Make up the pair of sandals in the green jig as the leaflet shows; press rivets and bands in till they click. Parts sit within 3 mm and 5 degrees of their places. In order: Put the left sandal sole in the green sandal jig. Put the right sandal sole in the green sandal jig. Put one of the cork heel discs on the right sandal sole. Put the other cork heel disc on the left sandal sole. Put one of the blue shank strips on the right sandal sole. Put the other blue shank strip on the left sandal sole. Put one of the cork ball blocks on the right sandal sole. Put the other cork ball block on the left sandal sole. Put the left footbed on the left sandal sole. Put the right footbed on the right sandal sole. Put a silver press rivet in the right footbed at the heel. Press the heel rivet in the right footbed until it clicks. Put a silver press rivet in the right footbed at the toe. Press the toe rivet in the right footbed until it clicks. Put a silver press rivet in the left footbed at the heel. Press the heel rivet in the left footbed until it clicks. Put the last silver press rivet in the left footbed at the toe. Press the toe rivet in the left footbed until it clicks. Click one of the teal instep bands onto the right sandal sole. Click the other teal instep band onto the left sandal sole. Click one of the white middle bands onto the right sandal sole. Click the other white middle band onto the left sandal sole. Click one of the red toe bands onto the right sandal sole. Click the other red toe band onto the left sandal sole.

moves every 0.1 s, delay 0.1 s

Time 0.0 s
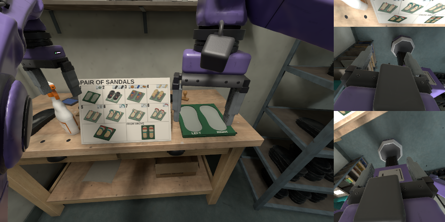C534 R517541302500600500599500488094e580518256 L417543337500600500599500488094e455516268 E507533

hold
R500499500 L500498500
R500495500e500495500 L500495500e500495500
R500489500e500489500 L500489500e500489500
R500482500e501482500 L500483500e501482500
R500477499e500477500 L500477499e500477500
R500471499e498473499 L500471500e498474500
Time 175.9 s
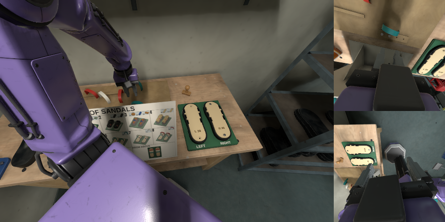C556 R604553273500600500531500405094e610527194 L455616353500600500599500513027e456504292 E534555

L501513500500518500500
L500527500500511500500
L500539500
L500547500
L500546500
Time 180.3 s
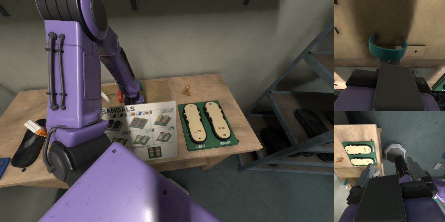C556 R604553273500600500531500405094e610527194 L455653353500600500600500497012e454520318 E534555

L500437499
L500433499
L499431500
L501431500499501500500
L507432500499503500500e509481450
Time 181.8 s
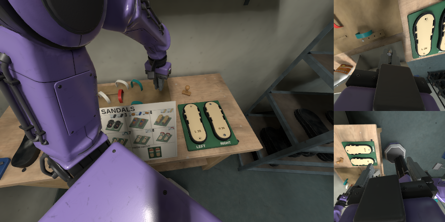C556 R604553273500600500531500405094e610527194 L494605353499600500591501458012e473506285 E534555

L564507469500522499500e513504496
L559507462500522499500e504502499
L554507456500521499500e499500501
L549507451499520499500e495499502
L546507447499520499500e496499503
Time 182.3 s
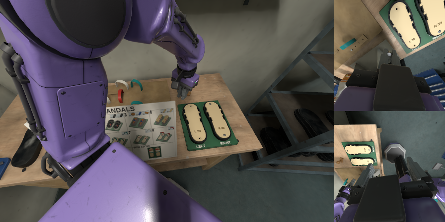C556 R604553273500600500531500405094e609527194 L517608342499600501576501435012e476507285 E534555

L543509445499519499500e499501505
L541513446500519500500e504503508
L535521452500516500500e511507511
L529530461500513499500e516511516
L521540473499509499500e522515516
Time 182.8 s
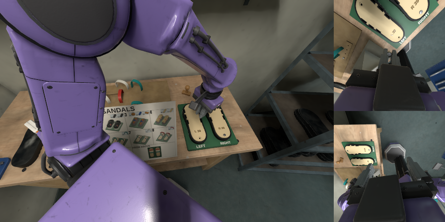C556 R604553273500600500531500405094e610527194 L536614319499600501554501416012e479508288 E534555

L513546482499506499500e524519519
L507550491e525521520
L503551496500502500500e525523519
L500549499
L500546500
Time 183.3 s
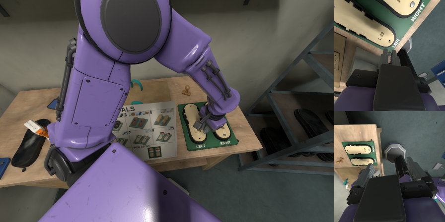C556 R604553273500600500531500405094e610527194 L541633312499600500548500412012e489517295 E534555

L500537499
L499527499
L499515500
hold
hold
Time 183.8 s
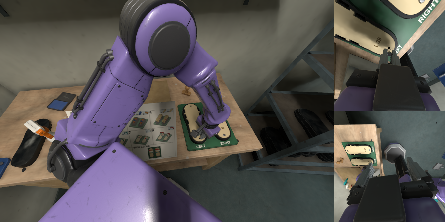C556 R604553273500600500531500405094e609527194 L541646312499600500547500412012e495523297 E534555

hold
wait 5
L500505500499500500500
L500511499499500501500e504509508
L500514499e505511510
L500514500499499501500e505510510
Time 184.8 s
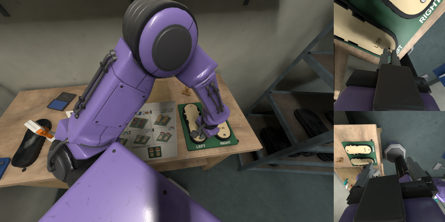C556 R604553273500600500531500405094e610527194 L541648312499600499548500412012e496525299 E534555

L500511500e504508507
L500510500
hold
hold
L500501500
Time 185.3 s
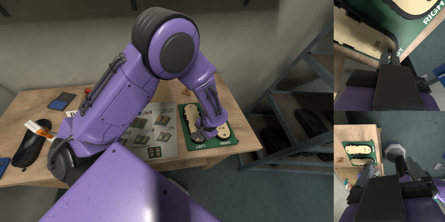C556 R604553273500600500531500405094e610527194 L541652312498600499548500412012e497527301 E534555

hold
hold
L500500500500500500510
L500500500500500500509
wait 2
L500498500501500499500
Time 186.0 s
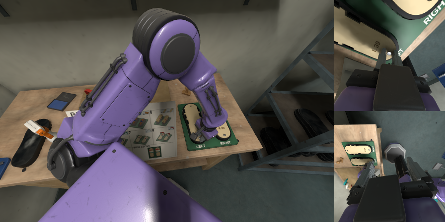C556 R604553273500600500531500405094e610527194 L541653312498600499548500412021e498528301 E534555

L499494500501500498500
L499493500501500498494
L499494500
L499498500500500499495
L500499500
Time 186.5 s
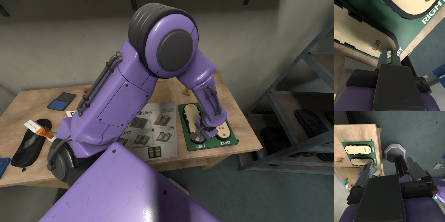C556 R604553273500600500531500405094e610527194 L541651312500600500548500412009e496526300 E534555

L500500500500500500497
hold
L500500500500501500497
hold
L500503500
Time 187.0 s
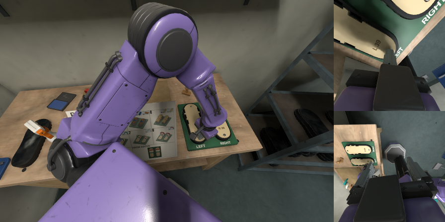C556 R604553273500600500531500405094e610527194 L541651312501600500548499412000e496526300 E534555

L500508500
L500513500
L500515500
L500515500e507510504
Le506510504
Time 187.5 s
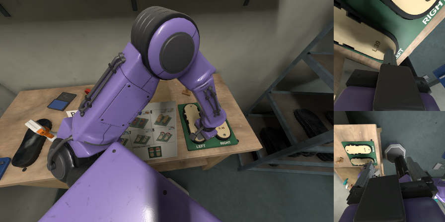C555 R604553273500600500531500405094e610528195 L542653313501600500548500412000e498527302 E534555

L500512500
L500508500e501505504
L500505500e499503504
L500503500e498501504
L500501500500499500500e499500502
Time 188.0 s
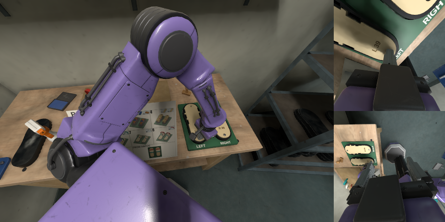C556 R604553273500600500531500405094e610527194 L542652313501600500547500412000e497527302 E534555

hold
hold
L500501500500500500500
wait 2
L500492500
L500480500
